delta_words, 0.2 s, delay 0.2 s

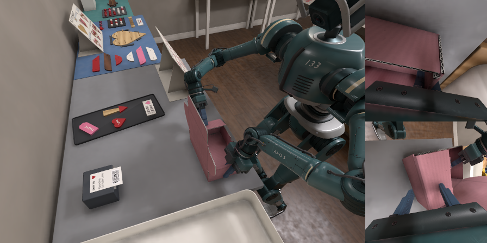R 57 674 651, 19 74 -65, 20 -67 -71, 64. L 129 731 428, -42 90 -13, 28 0 -96, 8. Base. Camera 756, -4 71 70, 100 5 0

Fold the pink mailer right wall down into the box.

R right 4 down 4 near 13 tipaway 9 cw 2 tipleft 6 close 3 L up 1 tipaway 0 close 4 B500500500
